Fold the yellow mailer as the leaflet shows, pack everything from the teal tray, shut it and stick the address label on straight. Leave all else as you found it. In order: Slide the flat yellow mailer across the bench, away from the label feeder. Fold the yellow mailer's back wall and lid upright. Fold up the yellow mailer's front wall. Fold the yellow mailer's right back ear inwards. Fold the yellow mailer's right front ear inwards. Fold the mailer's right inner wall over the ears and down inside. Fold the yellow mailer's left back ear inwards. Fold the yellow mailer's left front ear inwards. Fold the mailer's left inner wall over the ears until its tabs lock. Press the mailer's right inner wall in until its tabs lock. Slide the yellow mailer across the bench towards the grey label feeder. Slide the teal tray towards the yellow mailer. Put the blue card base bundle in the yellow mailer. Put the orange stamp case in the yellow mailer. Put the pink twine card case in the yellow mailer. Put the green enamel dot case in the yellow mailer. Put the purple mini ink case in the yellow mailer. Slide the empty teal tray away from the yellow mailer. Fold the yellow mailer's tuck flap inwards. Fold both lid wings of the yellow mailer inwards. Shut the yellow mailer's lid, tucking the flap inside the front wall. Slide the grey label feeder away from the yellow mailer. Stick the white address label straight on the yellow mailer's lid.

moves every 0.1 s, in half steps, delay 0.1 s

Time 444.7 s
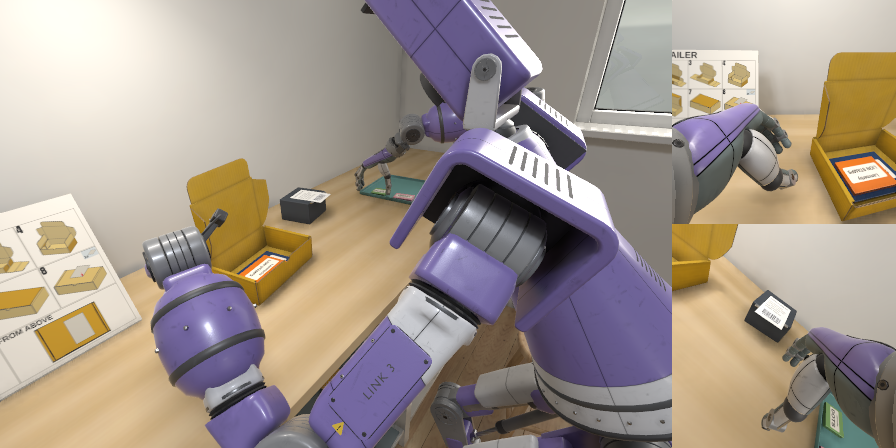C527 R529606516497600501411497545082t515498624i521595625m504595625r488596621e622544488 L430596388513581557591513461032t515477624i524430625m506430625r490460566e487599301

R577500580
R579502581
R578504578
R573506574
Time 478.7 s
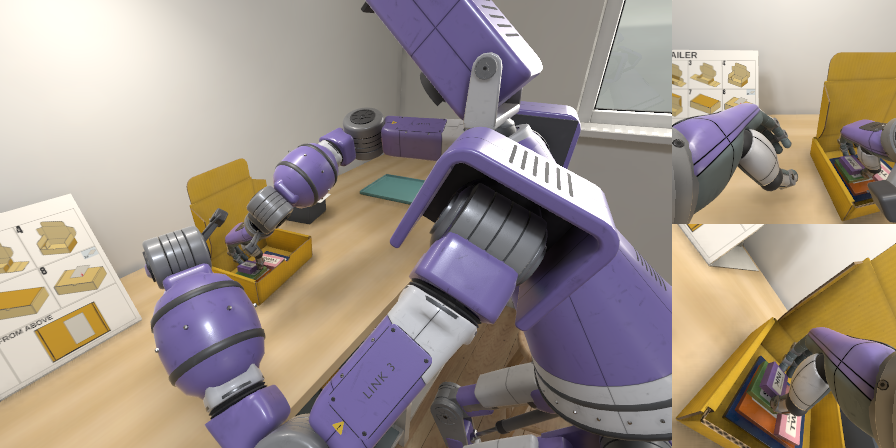C527 R444618430506596529411492545036t513520625i521572625m504571625r487566621e516548453 L430596388513581557591513461032t515477624i524430625m506430625r490460566e487599301

R500500500t500499500i500502500m500502500r500503500
R500492500t500498500i500502500m500503500r500504500
R500478500t500497500i500503500m500503500r500504500
R500458500r500504500
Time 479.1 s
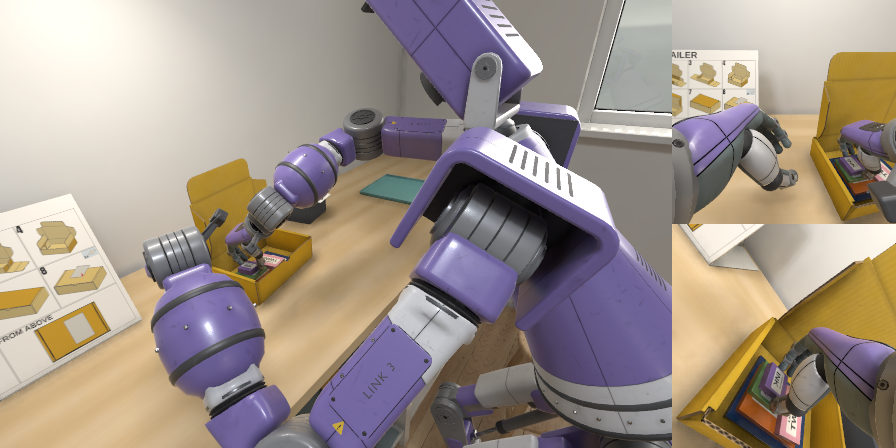C527 R444617430506595529411492545040t513519625i521573625m504573625r487569621e516548454 L430596388513581557591513461032t515477624i524430625m506430625r490460566e487599301

R501442503t501499500r500507500
R514440519497496501500t502500500m500501500
R534450538495492502500e540462560
R553470564492488503500t501501500e564468586
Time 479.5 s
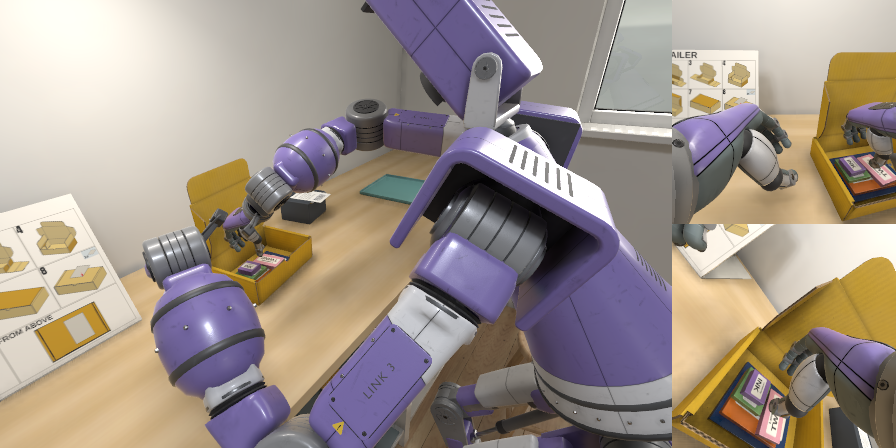C527 R446606432505596528410492543044t514517624i521576625m504576625r487576621e520541461 L430596388513581557591513461032t515477624i524430625m506430625r490460566e487599301

R567490578488486503500e583484601
R574502588485484505500e601498606
R576506587487484505500e611506597
R573504585487484505500e620510586
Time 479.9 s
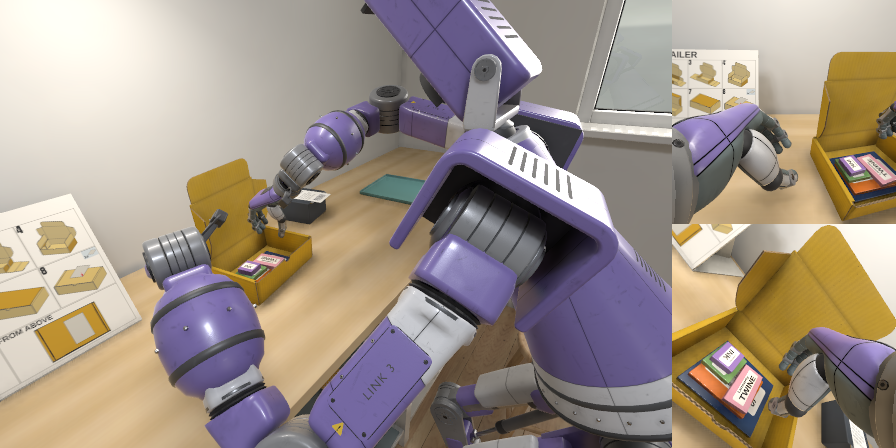C527 R459604448499598520406492534044t515517624i521576625m504576625r487577621e541539482 L430596388513581557591513461032t515477624i524430625m506430625r490460566e487599301

R573504585487486505500e627514574
R575506584488488508500e633518561
R578504583489494511500e638522548
R582504583490502513500e637526534
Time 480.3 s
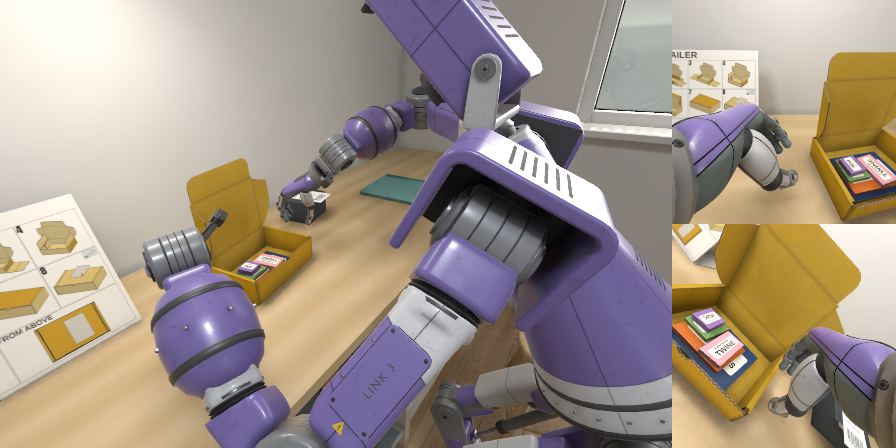C527 R473604463493599512404490526043t515517624i521576625m504576625r487577621e561541493 L430596388513581557591513461032t515477624i524430625m506430625r490460566e487599301

R583504576490508518500e637528519
R588502574491518522500
R588502570492526525500
R590504569494530525500
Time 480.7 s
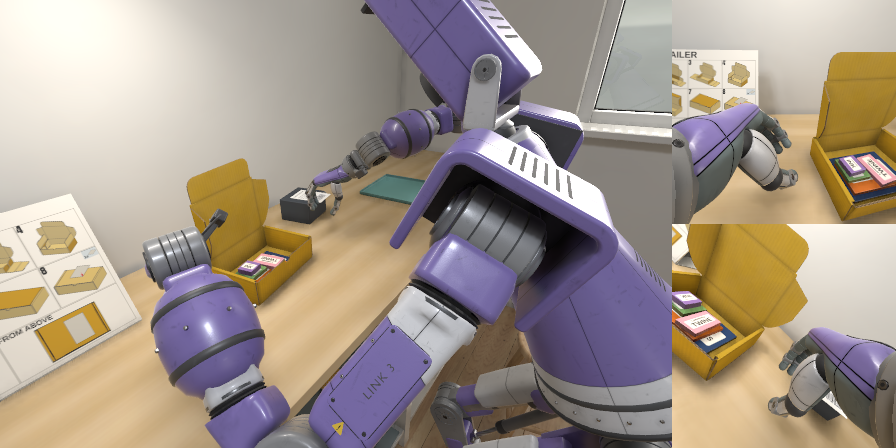C527 R490605479480598506408479532043t515517624i521576625m504576625r487577621e590547497 L430596388513581557591513461032t515477624i524430625m506430625r490460566e487599301

R587506565497530523500
R584508564500528515500
R580510562503524508500
R576512561505516498500
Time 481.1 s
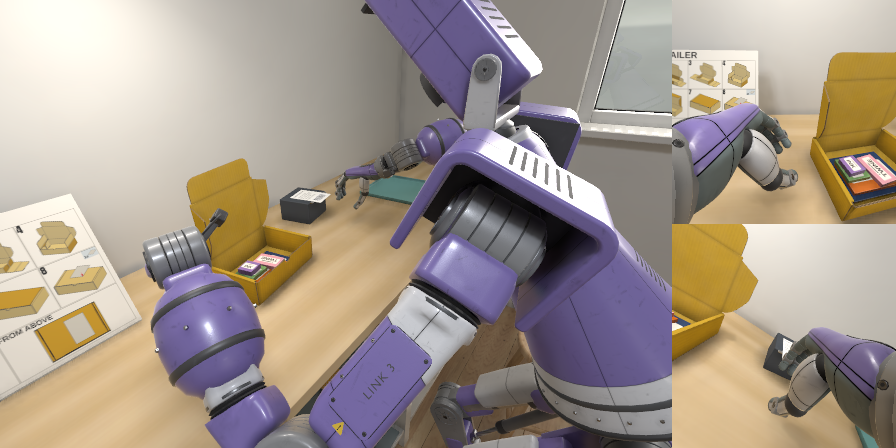C527 R510606495466593511422466553043t515517624i521576625m504576625r487577621e620554489 L430596388513581557591513461032t515477624i524430625m506430625r490460566e487599301

R574516562507512488500
R569518562510506481500
R566520560511500474500e532502477
R562520559511498468500e524504484
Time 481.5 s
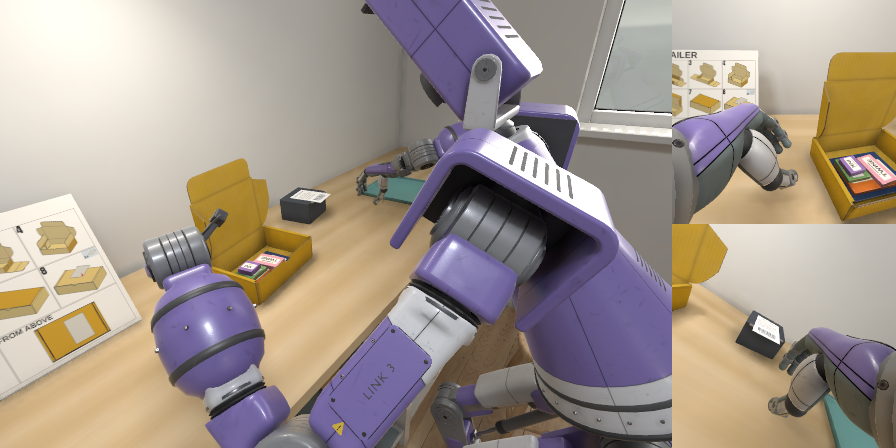C527 R524609506473595518424468557043t515517624i521576625m504576625r487577621e629554484 L430596388513581557591513461032t515477624i524430625m506430625r490460566e487599301

R564522560512496466500e515498491
R562524559513496464500e510492496
R562522559515496465500
R563522561515496465500
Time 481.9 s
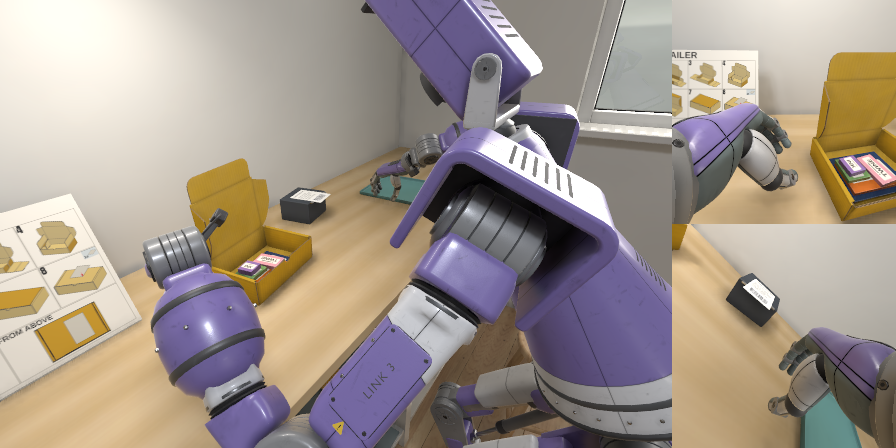C527 R540614521498596527416484552043t515517624i521576625m504576625r487577621e633554481 L430596388513581557591513461032t515477624i524430625m506430625r490460566e487599301

R560522558512496466500
R542516539508496475500
hold
hold
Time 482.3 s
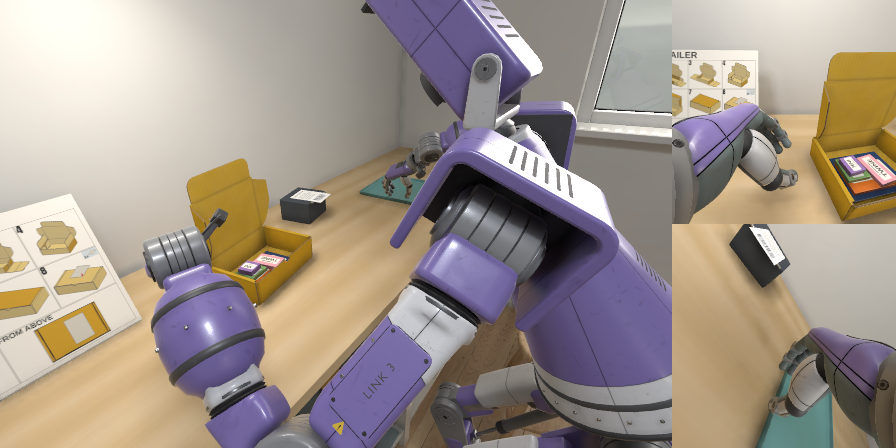C527 R550617530516593533413497549043t515517624i521576625m504576625r487577621e633552481 L430596388513581557591513461032t515477624i524430625m506430625r490460566e487599301

R500500500
Rt500499500i500502500m500501500r500501500
R498510504t500493500i500507500m500507500r500507500
R497522507t500487500i500513500m500513500r500512500
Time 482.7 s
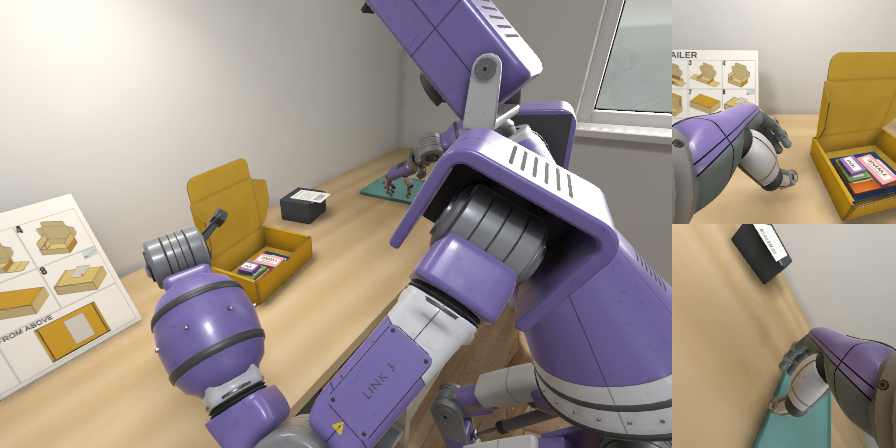C527 R551618531516593534413498549045t515517624i521577625m504577625r487578621e633552481 L430596388513581557591513461032t515477624i524430625m506430625r490460566e487599301

R500532511t500483500i500516500m500516500r500516500
R503532512t500482500i500517500m500517500r500517500
R508530512t500482499i499514500m500517500r500516500
R508522512i499509499m500513500r501510500
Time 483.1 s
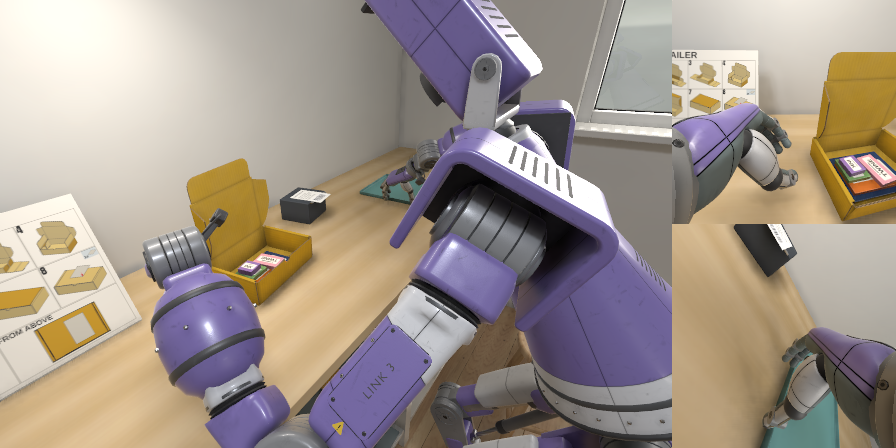C527 R551624533517593534413498549084t515497625i522597626m504596625r487597622e631553483 L430596388513581557591513461032t515477624i524430625m506430625r490460566e487599301

R510512513i500506499r501507500
R510504513i500503499r500504500
R512500518
R517500527t500499500
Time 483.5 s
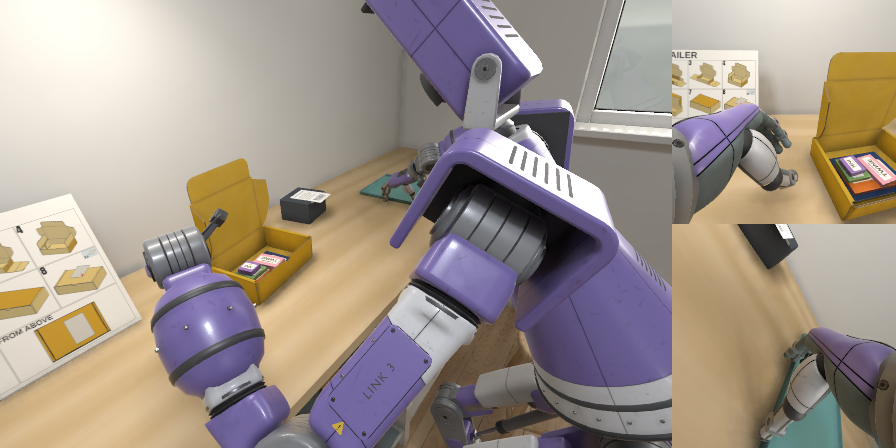C527 R553626536516593534413498549096t515488623i521604625m504606625r488607622e631553483 L430596388513581557591513461032t515477624i524430625m506430625r490460566e487599301

R526500537e505502498
R529500545e508502497
R533500551m499500500e503502497
R537500557
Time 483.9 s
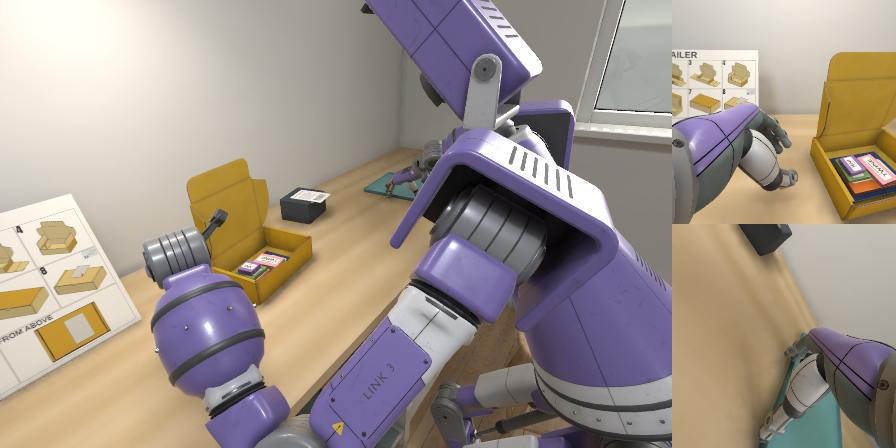C527 R558626544516593534413498549096t515488623i521605624m505606625r487607622e631553482 L430596388513581557591513461032t515477624i524430625m506430625r490460566e487599301

R542500565
R545500569
R547498574
R549498575
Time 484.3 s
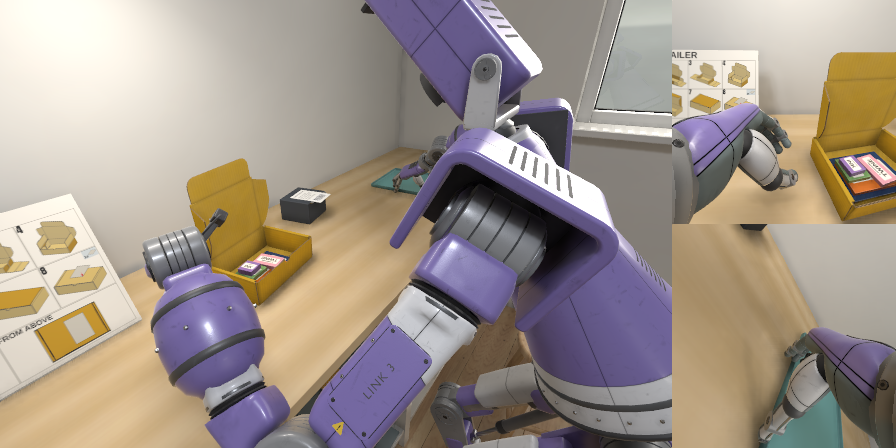C527 R567626557516593534413498549096t515488623i521605624m504606625r487607622e630552483 L430596388513581557591513461032t515477624i524430625m506430625r490460566e487599301

R547500574
R548500572
R543500568
R542500565
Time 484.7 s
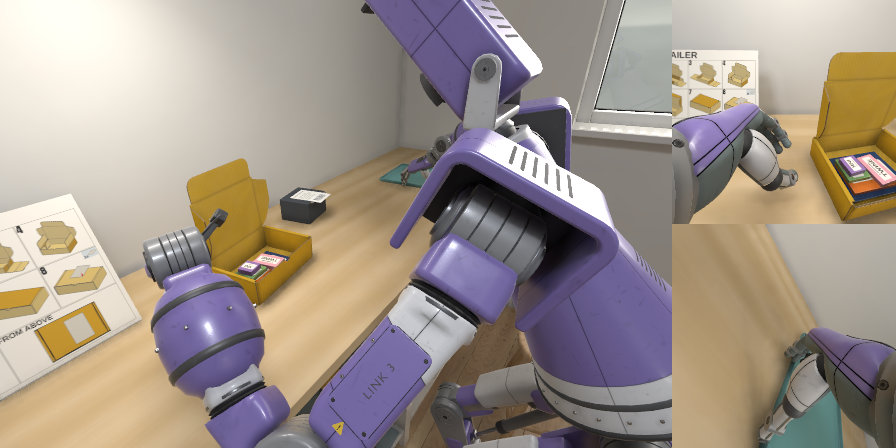C527 R577626573516593534413498549096t515488623i521605624m504606625r487607622e625553487 L430596388513581557591513461032t515477624i524430625m506430625r490460566e487599301

R538500559
R533500551
R528500542
R520500535
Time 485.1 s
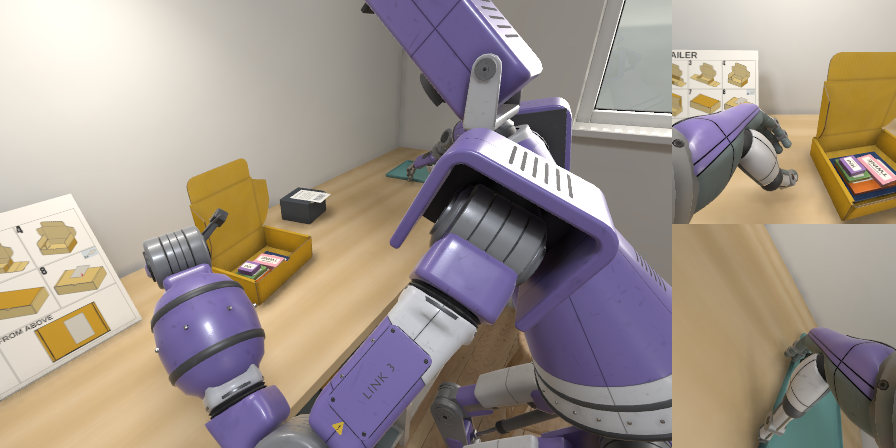C527 R585626585516593534413498548096t515488623i521605624m504606625r487607622e614556492 L430596388513581557591513461032t515477624i524430625m506430625r490460566e487599301

R512500523
R503500508
R495494491
R488486477
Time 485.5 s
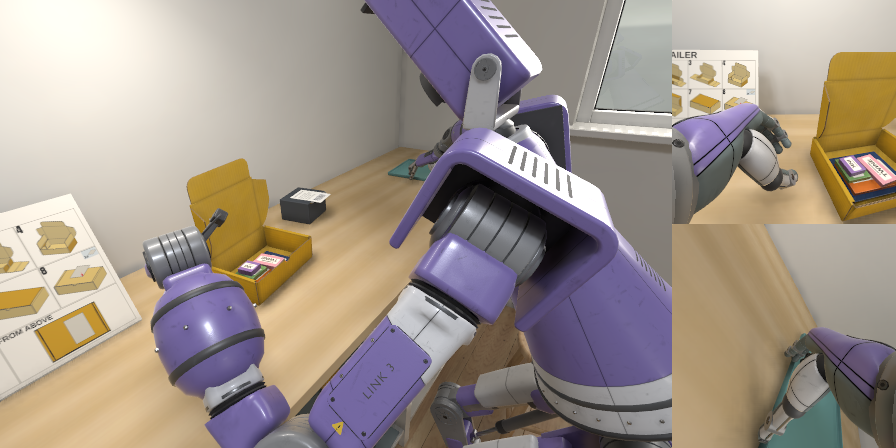C527 R586626588516593534413498548096t515488623i521605624m504606625r487607622e610558493 L430596388513581557591513461032t515477624i524430625m506430625r490460566e487599301

R478470465
R469452456
R471448460
R485468479
